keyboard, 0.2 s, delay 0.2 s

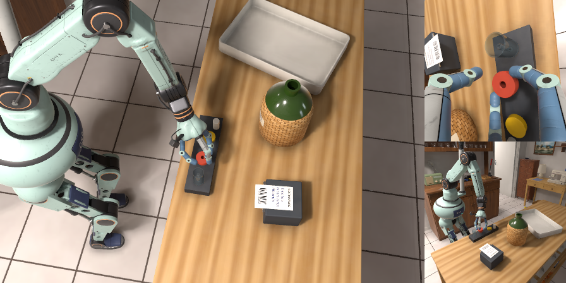R -24 1294 666, 36 79 -50, -45 62 64, 48, tips 0 -31 146, 29 17 147, -28 16 147. Base. Camera 1381, 0 87 49, 100 0 0

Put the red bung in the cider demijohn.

> r10 x3
